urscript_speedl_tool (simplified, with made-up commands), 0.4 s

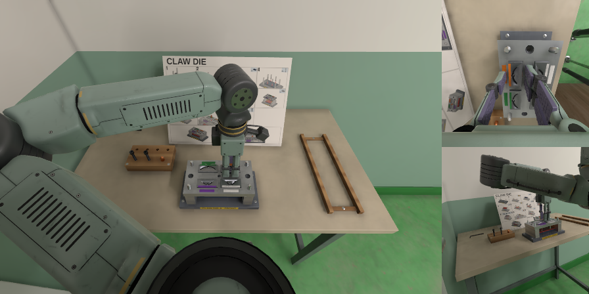R 26 446 318, 1 100 0, 0 0 -100, 34. Base. Head 0 49. Camera 545, 0 76 66, 100 0 0

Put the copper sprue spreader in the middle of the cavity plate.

speedl(in_tool([0.000, 0.000, -0.025, 0.00, 0.00, 0.00]), a=5)
rq_move(183)
set_base([0.000, 0.000, 0.000])
set_head([0.00, 0.00])
